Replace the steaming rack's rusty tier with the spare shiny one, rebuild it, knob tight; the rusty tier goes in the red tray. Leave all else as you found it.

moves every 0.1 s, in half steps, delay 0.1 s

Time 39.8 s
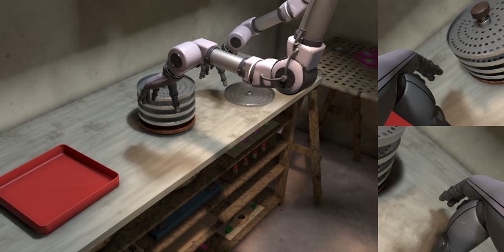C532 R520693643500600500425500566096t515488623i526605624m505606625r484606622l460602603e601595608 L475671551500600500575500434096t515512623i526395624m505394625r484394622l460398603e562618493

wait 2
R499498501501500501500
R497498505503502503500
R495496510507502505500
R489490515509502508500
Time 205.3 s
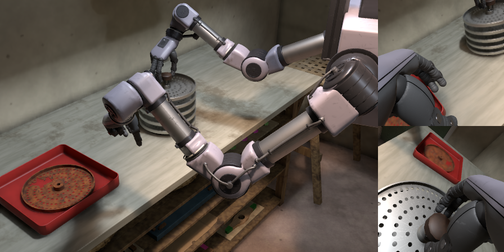C532 R474672604500600501437501422050t515514624i523579626m505579625r489540566l473537559e552651589 L456669499523596518556502417049t515485624i523421625m505422625r489460566l473463559e522669455

R501498502500440500500
R502498499500456500500
hold
R502500499500496500500
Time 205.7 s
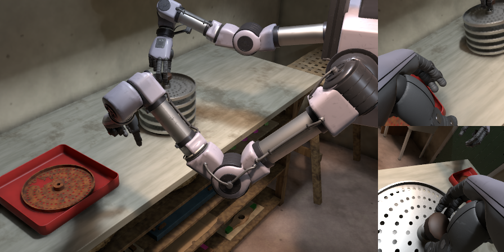C532 R474671604500600500480500402050t515514624i523579626m505579625r489540566l473537559e545630591 L456668499523596518556502417049t515485624i523421625m505422625r489460566l473463559e522669455

hold
hold
R498500501500502500500t500504500i500496500m500496500
R500500500500504500500t500507500i499493500m500493500
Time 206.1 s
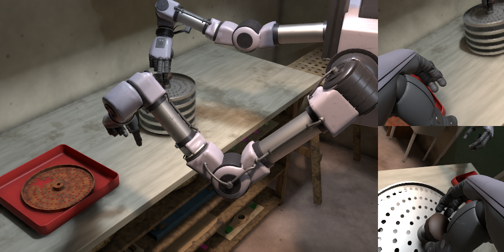C532 R475671604500600500482500402050t515514624i523579626m505579625r489540566l473537559e545629591 L456668499523596518556502417049t515485624i523421625m505422625r489460566l473463559e522669455

R500500500500508500500t500510500i499490500m500490500
R500500500500510500500t500511500i499494500m500490500
R500500500500516500500t500498500m500495500
R500502500500528500500t501505499i500495499m500498499
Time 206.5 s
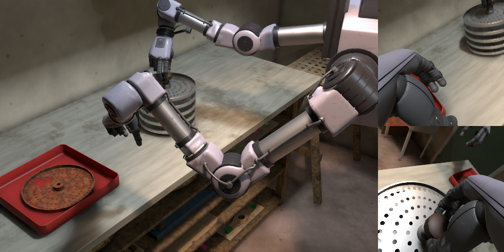C532 R474671604500600500477500403037t515520625i523572626m505571626r489540566l473537559e546632591 L456668499523596518556502417049t515485624i523421625m505422625r489460566l473463559e522669455

R500502500500554500500t502517496i499490498m500493497r500501498l500500498
R501502502500576500500t503529492i499486496m500489495r500500497
R500502500499592498500t503530491i499485495m500488495l500500497
R500500500499606498500t504530491i499483495m500487495r500500497
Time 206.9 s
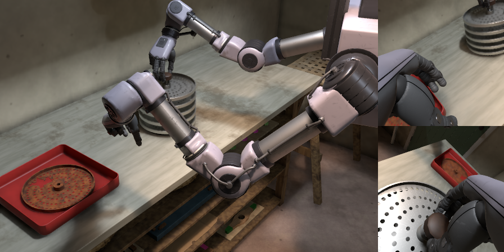C532 R474671605500600500442500418035t514520624i523571626m505569625r489540564l473537558e552649590 L456668499523596518556502417049t515485624i523421625m505422625r489460566l473463559e522669455

R499500498500614500500t505530491r500500497l500500498
R499500498501616502500l500500498
R499500498500616500500r500500497l500500498
R497500499500616500500
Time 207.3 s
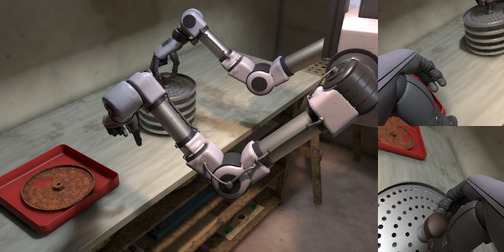C532 R474671605500600500401500488034t513521624i523571625m505569625r489540561l473537556e557664576 L456668499523595518556502417049t515485624i523421625m505422625r489460566l473463559e522669455

R497500499502618499500r500501497l500501498
R497500499502616499500
R497500499501616497500
R497500499501614497500t506530491r500501499l500501498
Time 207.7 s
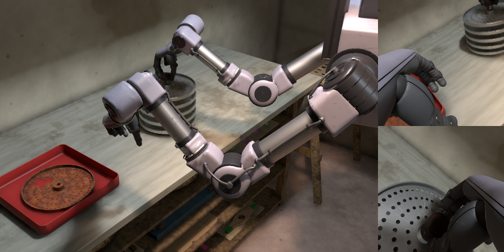C532 R474671605500600499428501570034t513521624i523571625m505569625r488541558l473538553e555663559 L456669499523596518556502417049t515485624i523421625m505422625r489460566l473463559e522669455

R497500499502614499500
R497500499502616499500
R496500500501602497500r500501499l500501499
R496500500499578498500
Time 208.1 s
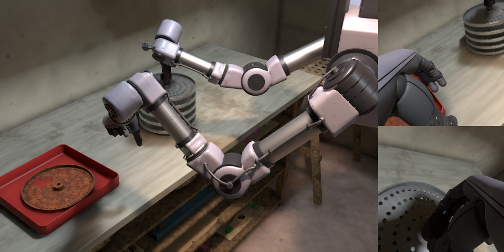C532 R475671605499600499508501600034t513521624i523570625m505569625r488542557l472539551e547650559 L456669499523596518556502417049t515485624i523421625m505422625r489460566l473463559e522669455

R496500501500562500500
R498500501500546500500
R498500501499524498500
hold
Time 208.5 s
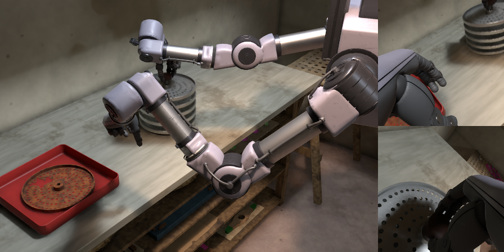C532 R475671605499600500554500584034t513521624i523571625m505570625r488543556l472540551e540630564 L456669499523596518556502417049t515485624i523421625m505422625r489460566l473463559e522669455

Rt508530491
hold
R498500501500496500500t504517496i499490498m500493498
R498498501500494500500t500502500i500499500m500499500
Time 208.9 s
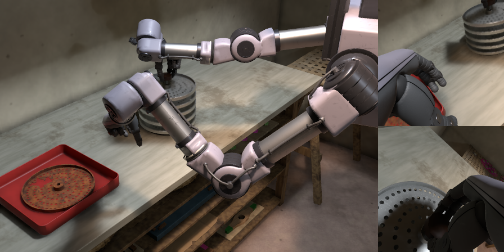C532 R475671605500600500557500582034t513521624i523571625m505569625r488543556l472540551e539626564 L456669499523595518556502417049t515485624i523421625m505422625r489460566l473463559e522669455

R496498501500486500500t499500500i500501500m500501500
R496498501500476500500t499500500
R497498499500458500500t500500499i500501500m500501500
R499500498499432498500i500501500
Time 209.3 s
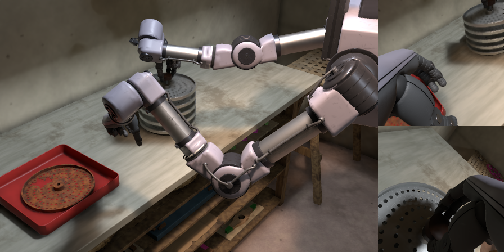C532 R474671605499600500548500587038t512519625i523572625m505572625r488543556l472540551e541634563 L456668499523596518556502417049t515485624i523421625m505422625r489460566l473463559e522669455

R502500499501414497500t500496500i500504500m500503500
R500502500502402499500t501493500i501507499m500507499r500498504l500499504
R500502500500392500500t502495501i501505500m500507500r500497506l501498505
R502500499500384500500t502498500m500504500r500497507l501498507
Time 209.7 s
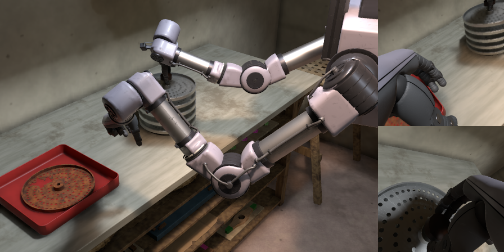C532 R474671605500600499489501599045t513516624i523576625m505575625r488542557l472540551e549653558 L456668499523595518556502417049t515485624i523421625m505422625r489460566l473463559e522669455

R502498499501384502500t501501500r500499506
R500498500501386502500l500500503
R498498501500384500500t501501500r500501503l500500502
R500498500500384500500
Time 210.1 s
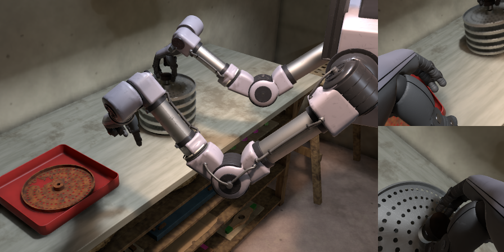C532 R474672605500600500416500555050t514514624i523579625m505579625r489540565l473538558e556665561 L456668499523595518556502417049t515485624i523421625m505422625r489460566l473463559e522669455

R500496500500384500500r500500501
R500498500500384500500
R500498500497384499500
R502498499497384499500
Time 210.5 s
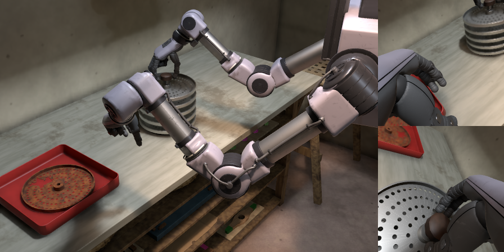C532 R474672604500600502404501471049t515515624i523579625m505579625r489540566l473538559e557662579 L456669499523596518556502417049t515485624i523421625m505422625r489460566l473463559e522669455

R503496501497384499500
R501496502497404499500
R501496502497428499500
R503498501500444500500
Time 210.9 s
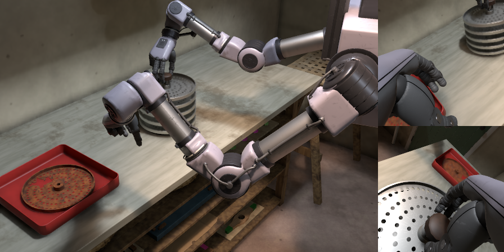C532 R474671604500600501456501410049t515515624i523579626m505579625r489540566l473538560e549643590 L456668499523596518556503417049t515485624i523421625m505422625r489460566l473463559e522669455

R502498499500464500500
hold
hold
hold
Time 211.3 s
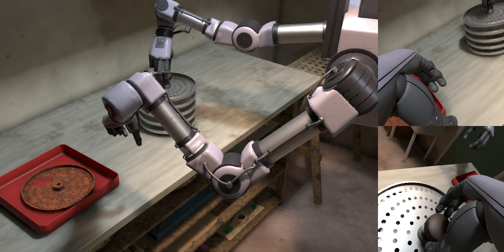C532 R475671604500600500482500402049t515515624i523579626m505579625r489540566l473538560e545629591 L456668499523596518556502417049t515485624i523421625m505422625r489460566l473463559e522669455

R500500500500502500500t500503500i500497500m500497500
R500500500500504500500t500507500i499493500m500494500
R500500500500506500500t500510500i499490500m500491500
R500502500500510500500t500511500m500489500
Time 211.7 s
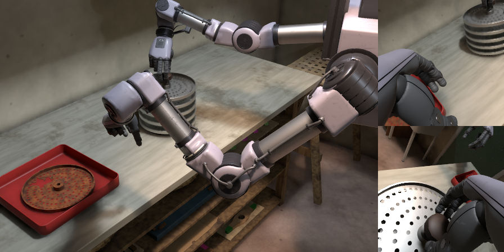C532 R475671604500600500481500402044t515517624i523576626m505577625r489540566l473538560e545630591 L456668499523596518556502417049t515485624i523421625m505422625r489460566l473463559e522669455

R500500500500518500500t500498500i500498500m500495500
R500502500500528500500t501504499i500496499m500499499
R500502500500554500500t502516496i499491497m500494497r500500498l500500498
R501502502500578500500t503528493i499487497m500490496r500500497
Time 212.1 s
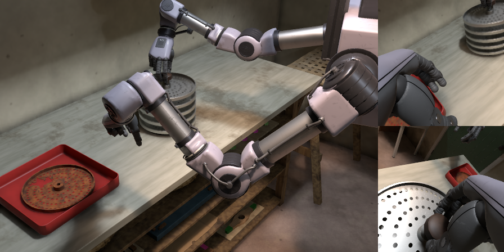C532 R474671604500600500468500405038t515518625i523571626m505571626r489540566l473538560e547638591 L456668499523596518556502417049t515485624i523421625m505422625r489460566l473463559e522669455

R500502500500592500500t503530491i499485496m500488496l500500497
R500500500500604500500i499484496r500500497
R499500498500614500500t504528492m500487496r500500497l500500498
R498500501500614500500l500500498
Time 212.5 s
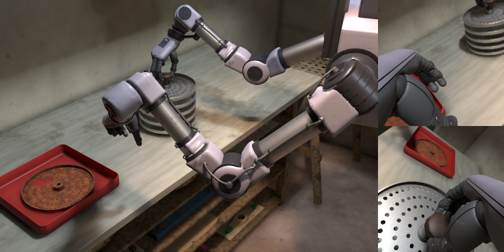C532 R474671605501600500415501447034t514521624i523571625m505570625r489540563l473538557e556658585 L456668499523595518556502417049t515485624i523421625m505422625r489460566l473463559e522669455

R498500501500616500500r500500497l500500498
R500500500500616500500
R500500500502614499500r500501497l500501498
R500500500502614499500
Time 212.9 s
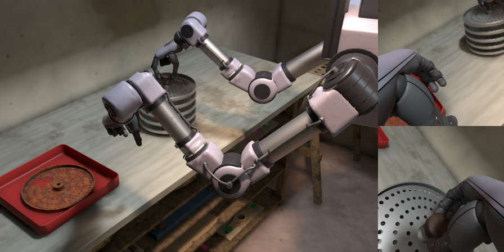C532 R474671605500600499405500532034t514521624i523571625m505570625r489540559l473538554e557665567 L456668499523596518556502417049t515485624i523421625m505422625r489460566l473463559e522669455

R500500500501614497500
R498500501501616497500r500501498l500501498
R497500499501616497500
R499500498501614497500
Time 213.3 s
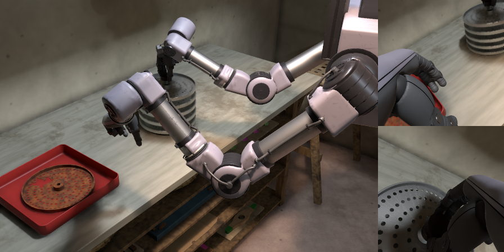C532 R474672605500600499464501593034t514521624i523570625m505570625r488541557l473539553e552659557 L456668499523596518556502417049t515485624i523421625m505422625r489460566l473463559e522669455

R500500500502604499500r500501499l500501499
R500500500500580500500
R498500501497562499500
R500500500497548499500
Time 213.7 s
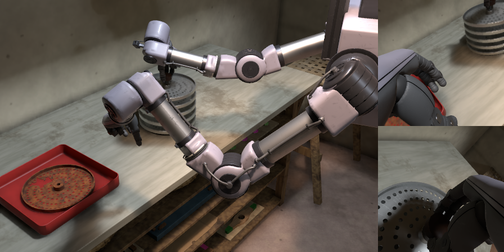C532 R474672605499600500537500593034t514521624i523570625m505570625r488542555l472540551e543640562 L456668499523596518556502417049t515485624i523421625m505422625r489460566l473463559e522669455

R502500499500526500500
Rt506529492
R500500500
hold
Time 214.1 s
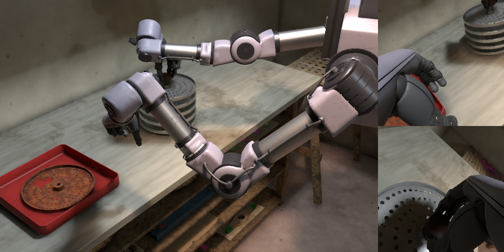C532 R475671605500600500557500582034t514521624i523570625m505570625r488543555l472540551e539628564 L456668499523596518556502417049t515485624i523421625m505422625r489460566l473463559e522669455

hold
R500500500500496500500t502516497i499491498m500493498
R500498500500490500500t500502500i500499500m500499500
R498498501500482500500t500499500i500501500m500501500
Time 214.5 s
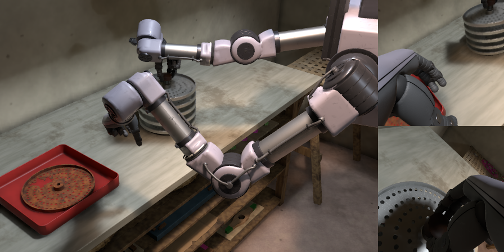C532 R475671605500600500555500583034t515521624i523570625m505570625r488543555l472540551e539629564 L456668499523596518556502417049t515485624i523421625m505422625r489460566l473463559e522669455

R498500501500468500500
R497500499500444500500i500501500m500501500
R499500498500422500500t500500499i500501500m500501500
R502502499500406500500t500496500i500504500m500504500
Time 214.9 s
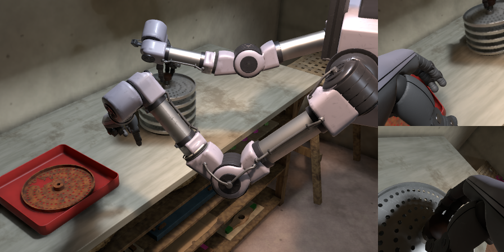C532 R474671605500600500532500595038t515519625i523572626m505572625r488543555l472540551e543641561 L456668499523596518556502417049t515485624i523421625m505422625r489460566l473463559e522669455

R502502499500394500500t500494500i501507500m500507500r500498505l500498504
R500502500502388499500t500496500r500499505l500499504
R500500500503384501500i500503500r500499505l500499504
R500498500501386502500m500501500r500499506l500499505
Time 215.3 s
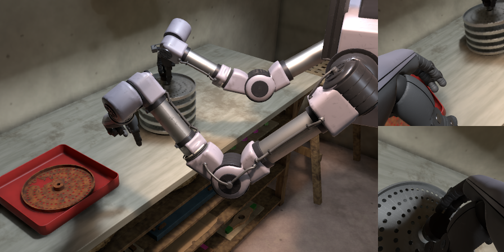C532 R474672605501600499455501589049t515514624i523578626m505578626r488541559l473539554e553660557 L456668499523595518556502417049t515485624i523421625m505422625r489460566l473463559e522669455

R500498500500384500500t500501500
R500498500500384500500r500499504l500499504
R500498500500382500500r500500502
R500498500500384500500
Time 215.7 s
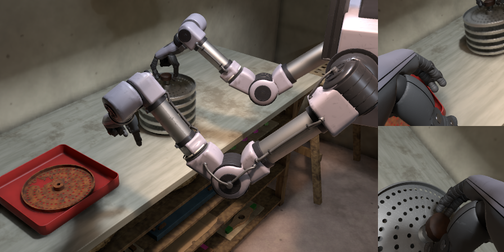C532 R474672604500600500403500523050t515514624i523579626m505579626r489540565l473538559e557666567 L456668499523596518556502417049t515485624i523421625m505422625r489460566l473463559e522669455

R500498500497384499500
R501498502497386499500
R501498502497384499500
R503498501497396499500
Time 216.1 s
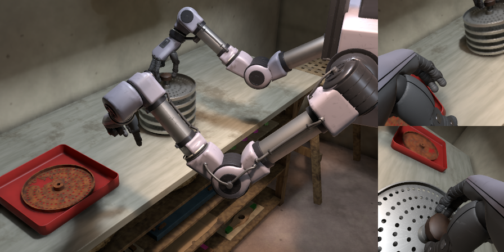C532 R474672604500600501420501440049t515515624i523579626m505579626r489540566l473537560e555657585 L456669499523596518556503417049t515485624i523421625m505422625r489460566l473463559e522669455

R503496501497420499500
R501498502500436500500
R502500499500454500500
R502498499500480500500
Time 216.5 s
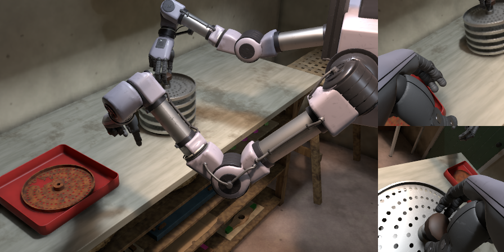C532 R474672604500600500473500404049t515515624i523579626m505579626r489540566l473537560e546635591 L456669499523596518556502417049t515485624i523421625m505422625r489460566l473463559e522669455

hold
hold
hold
R498500501500502500500t500503500i500496500m500496500
